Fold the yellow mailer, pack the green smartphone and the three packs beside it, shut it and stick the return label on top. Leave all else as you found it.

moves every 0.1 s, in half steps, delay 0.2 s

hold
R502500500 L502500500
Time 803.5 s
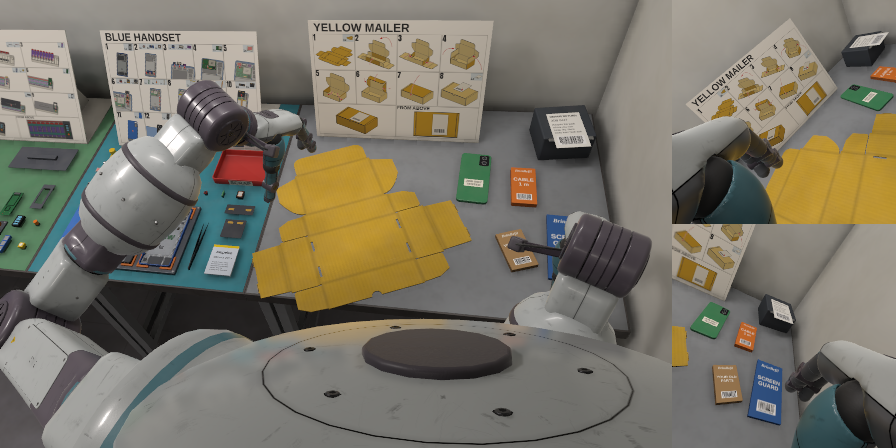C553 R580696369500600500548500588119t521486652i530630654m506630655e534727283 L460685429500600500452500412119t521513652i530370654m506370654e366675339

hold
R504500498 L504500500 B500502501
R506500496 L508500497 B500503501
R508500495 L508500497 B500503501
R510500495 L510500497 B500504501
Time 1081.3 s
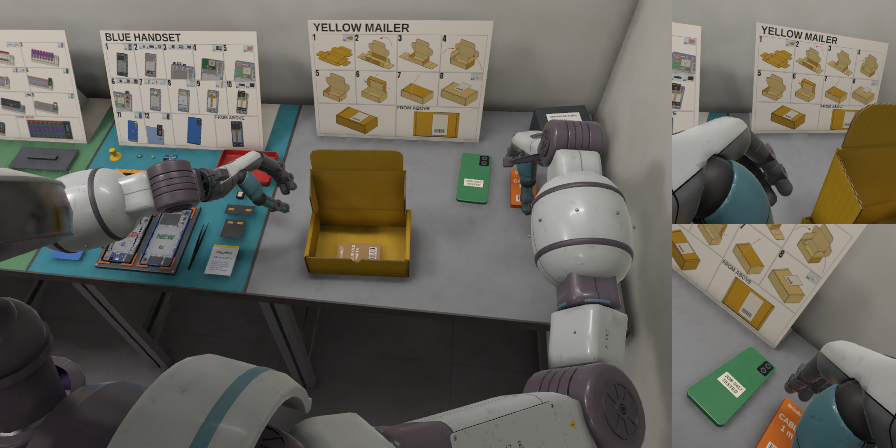C553 R584724448499600500509500600119t521486652i530628654m506630655e563682313 L453711434563577493489500401036t522470653i530414655m506414655e303678381

R503500510502504498500
R498498500
hold
R498512502
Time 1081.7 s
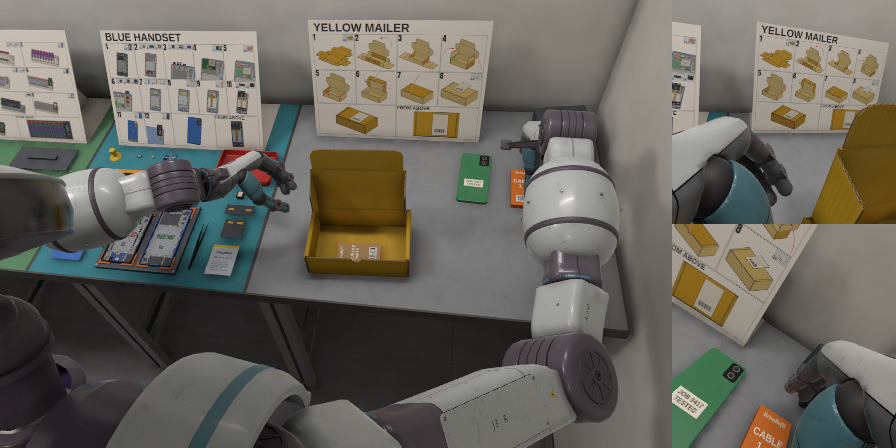C553 R589726454499600501519499598119t521486652i530628654m506630655e560682318 L453711434564577493489500401036t522470653i530414655m506414655e303678381

R500540502500500498500e496506498
R500560500500502498500
R502554498
R500540498
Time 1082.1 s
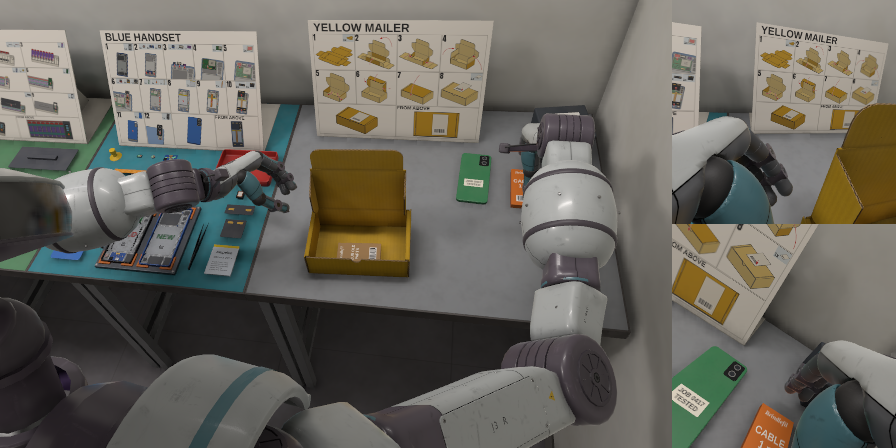C553 R589731454501600501519499598119t521486652i530628654m506630655e559683318 L452711434564577493489500401036t522470653i530414655m506414655e303678381

R500526500
R500520500
hold
hold
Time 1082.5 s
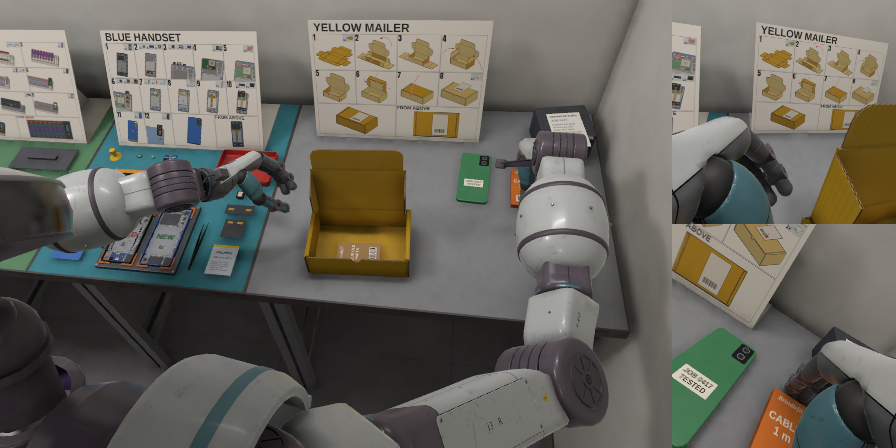C553 R589739454501600501520499598119t521486652i530628654m506630655e558685318 L453711434564577493489500401036t522470653i530414655m506414655e303678381

R500506500
hold
Rt500502501i500497501m500498500
Rt500504501i500495500m500495500
Rt500506501i500496500
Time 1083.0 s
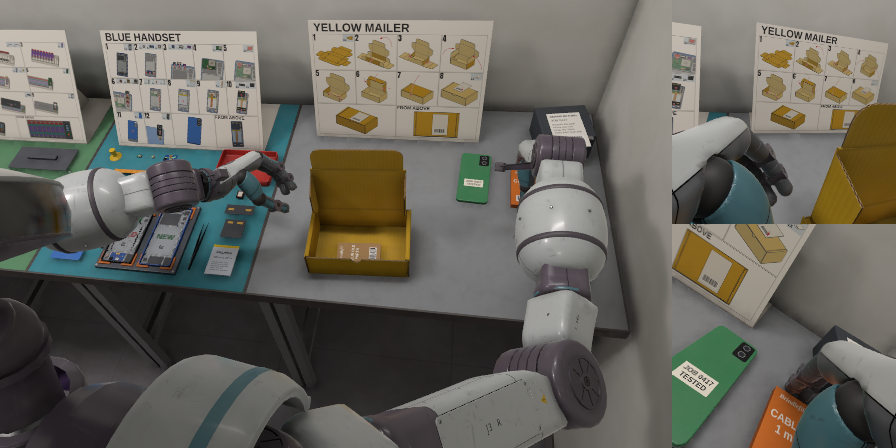C553 R589740454501600502520498598119t521486652i530628654m506630654e558686317 L452711434564577493489500401036t522470653i530414655m506414655e303678381

Rt500507501m500494500
Rt500502501i500507498m500494500
Rt500501501m500494500
Rm500493501
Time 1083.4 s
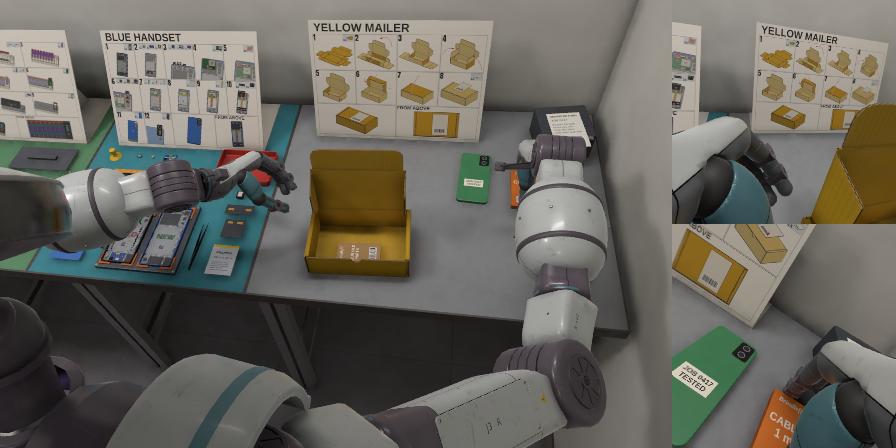C553 R589740454501600502520498598114t521489652i529621656m506626654e558686318 L452711434564577493489500401036t522470653i530414655m506414655e303678381

Rm500493501
hold
Rm500494500
hold
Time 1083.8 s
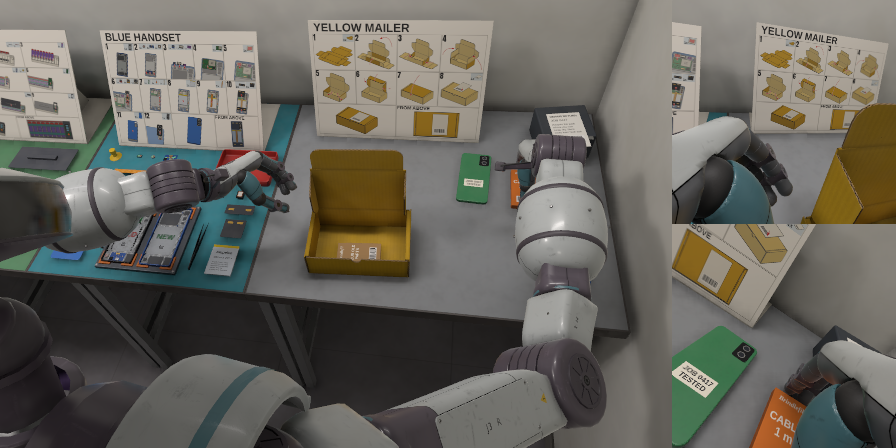C553 R589740454501600502520498598114t521489653i529627654m506621654e558686318 L452711434564577493489500401036t522470653i530414655m506414655e303678381

Rm500494500
Rm500494501
Rm500494501
Rm500494501
Rt500504501i500499500m500498500
Rt500511503i500495502m500496501
Rt500518503i500491502m500494500
Rt500518503i500492502m500492500
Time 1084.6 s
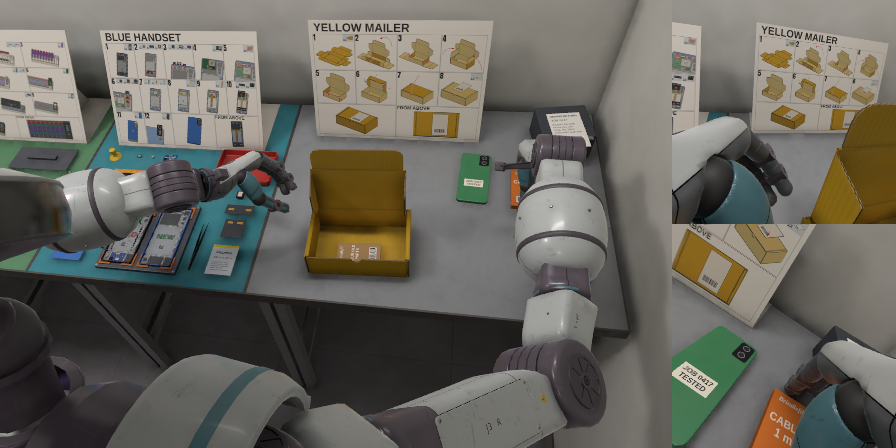C553 R589739454501600502520498598110t521491653i529623656m506620654e558686318 L452711434564577493489500401036t522470653i530414655m506414655e303678381

R500504498m500490500
Ri500493501m500489500
hold
hold
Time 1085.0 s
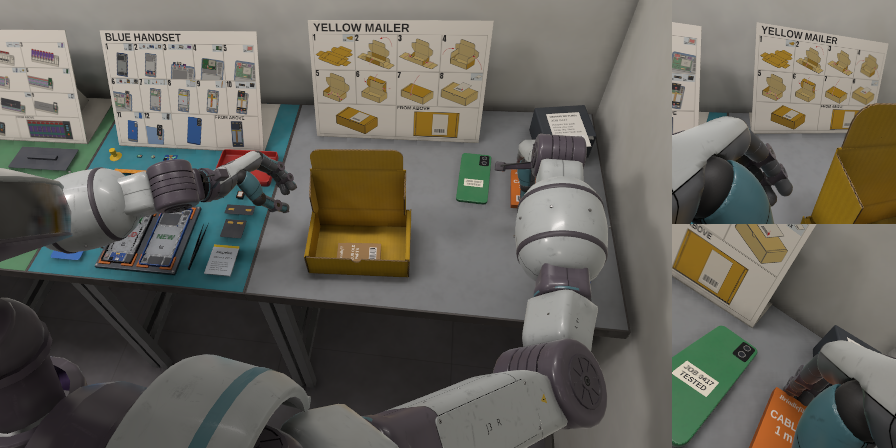C553 R589739454501600502520498598105t521495654i529621656m506620654e558686317 L452711434564577493489500401036t522470653i530414655m506414655e303678381

hold
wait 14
R500500500
R500492500
R498484500
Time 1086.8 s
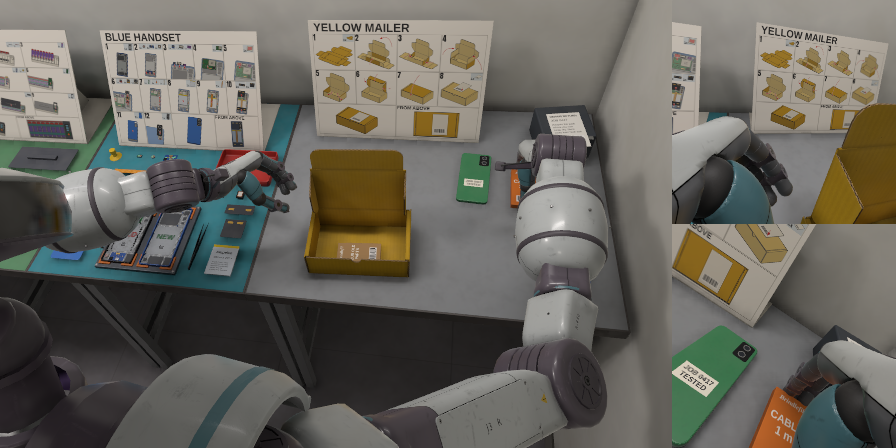C553 R589739454501600501520499598105t521495654i529621656m506620654e558686318 L452711434564577493489500401036t522470653i530414655m506414655e303678381

R500474500
R500464500
R500456500
R500450500t498514502i500494502
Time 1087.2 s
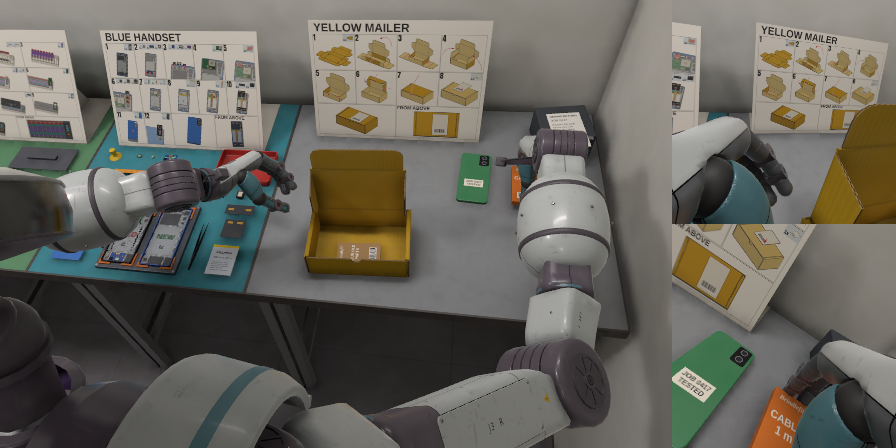C553 R589734454501600501520499598105t522495654i529620656m506620654e559684317 L453711434564577493489500401036t522470653i530414655m506414655e303678381

R502452500
R500470500
hold
hold
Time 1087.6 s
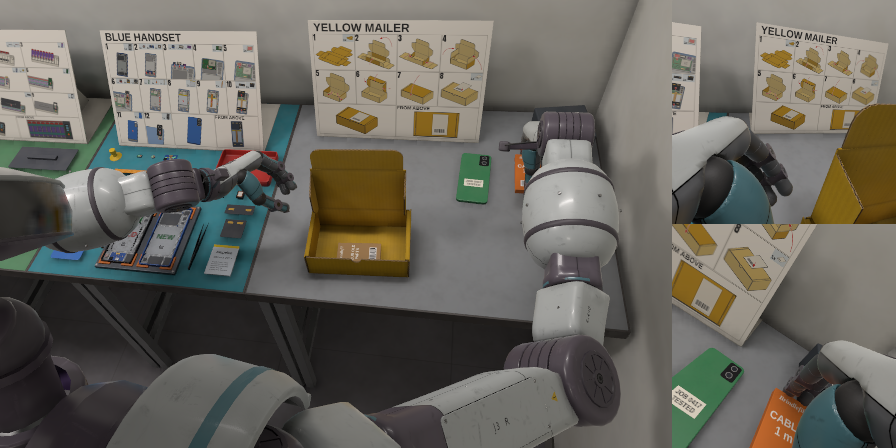C553 R589725454501600501520499598105t521494654i529621656m506620654e561681317 L452711434564577493489500401036t522470653i530414655m506414655e303678381

hold
R488476483500492502500
R475454464500482502500
R461458443500474500500
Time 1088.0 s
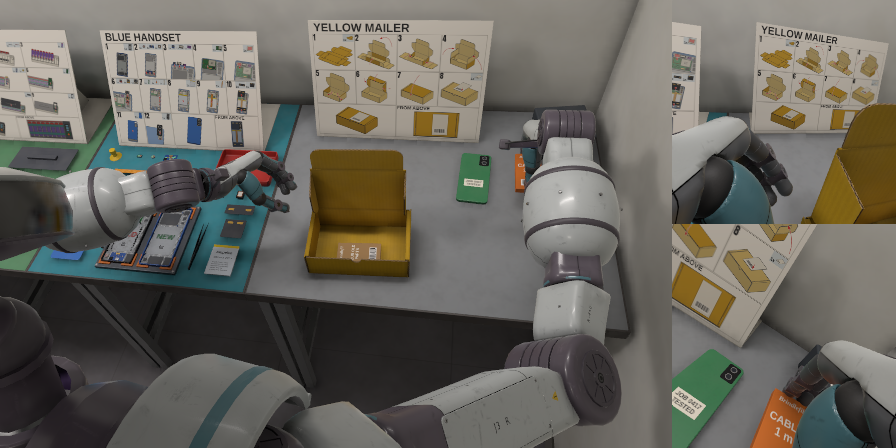C553 R588723453500600501517499598105t520494654i529620656m506619654e562681316 L453712435564577493489500401036t522470653i530414655m506414655e303678381

R450480428498466500500
R447494420498462502500
R447494420498462502500e528492429
R445494420496462502500e526488433
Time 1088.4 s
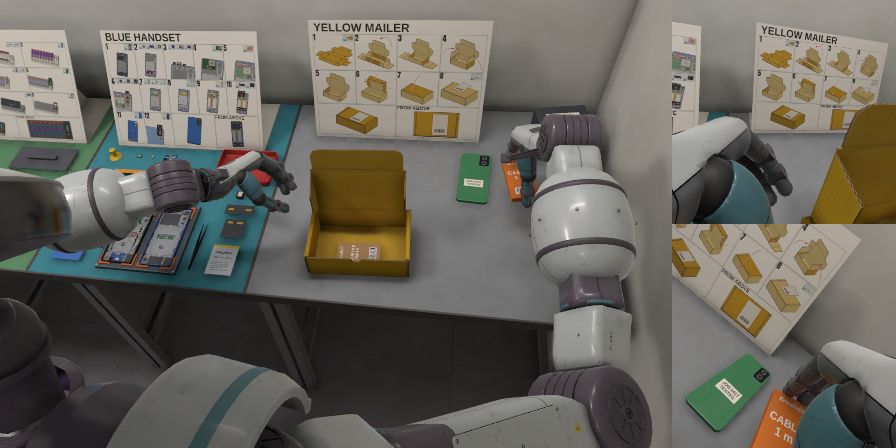C553 R578717439501600501494499600105t520494654i529620656m506619654e568681302 L452711434564577493489500401036t522470653i530414655m506414655e303678381

R443492421496460504500e523488438
R439496423498460504500
R436496427498462502500t501514502
R426498432496462502500
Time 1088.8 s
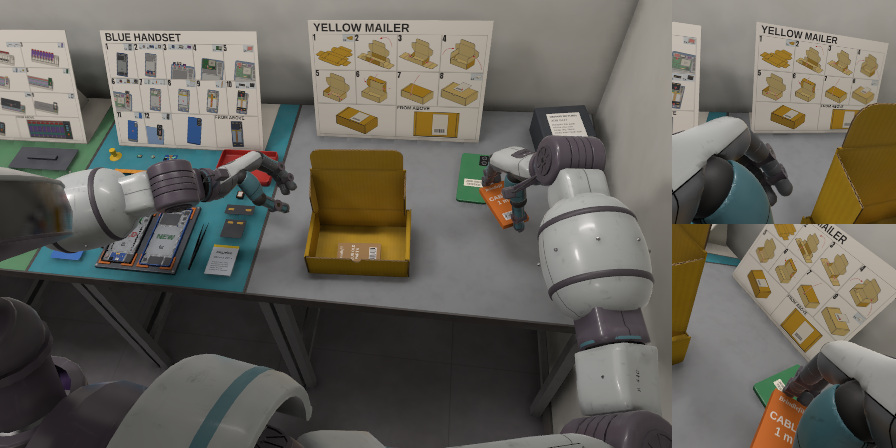C553 R565716422501600501466499594105t520494654i529620656m506619654e573679287 L452711434564577493489500401036t522470653i530414655m506414655e303678381

R418498437496460502500
R415500441498460504500
R411500443498462504500
R410500452498462502500
